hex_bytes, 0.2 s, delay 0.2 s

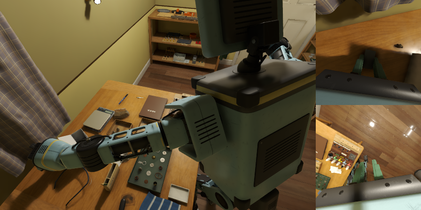R 398 509 891, 0 100 0, 89 0 45, 23. L -546 826 366, -24 95 22, 69 1 72, 27. Base. Camera 843, 0 72 69, 100 0 0

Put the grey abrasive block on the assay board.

800800800800800800CAD80B7F67C8800800800CC4800800800
